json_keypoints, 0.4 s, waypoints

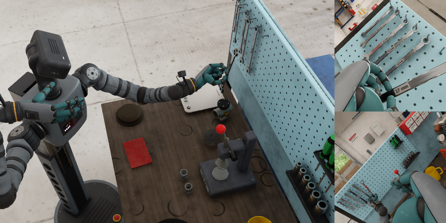R 259 -94 636, 6 98 -18, 100 -7 -4, 96, tips 15 -12 123, 21 106 124, 4 106 125, -13 107 122, -28 104 102. L 584 434 410, 95 31 2, 31 -94 -13, 3, tips 17 -34 107, 19 -58 108, 7 -45 62, -10 -43 56, -22 -42 51. Camera 921 -593 1481, -33 54 -77, 86 50 -2
{"right": {"points": [251.2, -211.6, 657.6, 200.8, -89.6, 639.0, 316.4, -97.8, 633.9], "thumb": [14.9, -12.0, 123.1], "index": [21.1, 105.6, 124.2], "middle": [3.9, 106.3, 125.3], "ring": [-12.6, 106.7, 121.6], "little": [-28.2, 104.3, 102.2]}, "left": {"points": [469.6, 396.4, 406.8, 587.1, 423.0, 408.3, 580.0, 444.5, 411.2], "thumb": [17.2, -33.6, 106.6], "index": [19.1, -57.6, 108.3], "middle": [6.6, -45.3, 62.4], "ring": [-10.0, -43.0, 56.3], "little": [-21.6, -41.9, 51.3]}}

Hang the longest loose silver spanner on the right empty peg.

{"right": {"points": [251.4, -212.0, 657.5, 201.0, -90.0, 638.9, 316.6, -98.2, 633.9]}, "left": {"points": [498.5, 415.0, 421.4, 607.7, 465.2, 428.6, 597.9, 482.7, 427.8], "thumb": [17.9, -40.0, 102.1], "index": [19.6, -52.5, 105.9], "middle": [6.5, -45.3, 62.3], "ring": [-10.1, -43.2, 56.0], "little": [-21.1, -40.9, 51.4]}}
